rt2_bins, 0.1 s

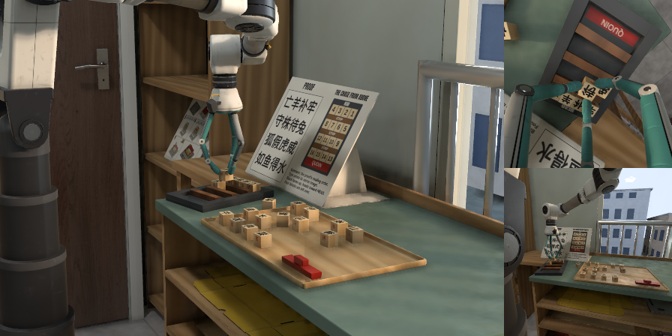R 533 125 849, 1 -1 -100, -13 99 -1, 24, tips 0 -17 199, 18 8 200, -17 8 200. Base. Camera -399 -1488 1267, 52 83 -22, 85 -53 0

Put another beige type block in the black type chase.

0 128 128 121 131 128 128 241 128 128 128 128 128 128 128 128 128 128 128 128
